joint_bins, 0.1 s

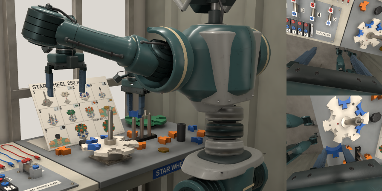R joints 88 20 -93 105 -92 87 -11, 397 -23 194, 0 0 -100, 100 8 0, 47. L joints 133 66 -123 118 -72 89 -133, 378 300 311, 0 0 -100, 1 -100 0, 110. Torso joints 494. Base. Camera -675 995 527, 70 -69 -18, -70 -71 1

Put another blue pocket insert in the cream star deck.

128 116 129 118 129 129 96 83 128 128 128 128 128 128 128 255 128 128 128 128
